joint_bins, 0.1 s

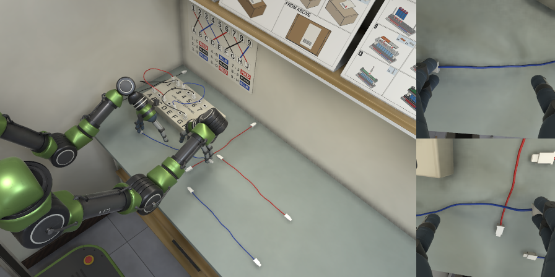R joints -7 43 65 47 -106 99, 681 -60 59, -2 9 -100, 20 -97 -9, 122, tips 0 -70 145, 12 69 147, -12 69 147. L joints 1 23 95 47 -98 119, 611 132 41, 3 -14 -99, 26 -96 14, 122, tips 0 70 146, 12 -69 147, -12 -69 146. Torso joints 519. Base. Camera 101 -804 1218, 43 49 -76, 75 -66 0

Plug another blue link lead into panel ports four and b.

128 128 128 128 128 128 247 128 128 128 128 128 128 128 128 128 128 128 127 128 129 127 246 128 128 128 128 128 128 128 128 128 128 128 128 128
